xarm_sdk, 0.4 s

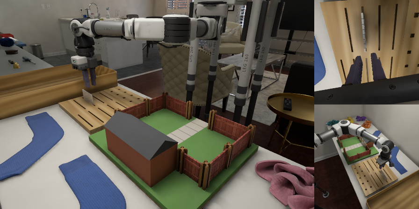R 733 -265 117, 0 0 -100, -100 -8 0, 20. Base. Camera 1141 483 406, -67 -60 -43, -67 74 0
arm.set_servo_cartesian([732.9, -265.1, 116.8, 179.9, 0.0, -85.5])
arm.set_gripper_position(153)
base.move(0.0, 0.0, 0.0)

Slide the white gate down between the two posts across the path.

arm.set_servo_cartesian([733.2, -306.6, 102.2, 180.3, -0.2, -94.7])
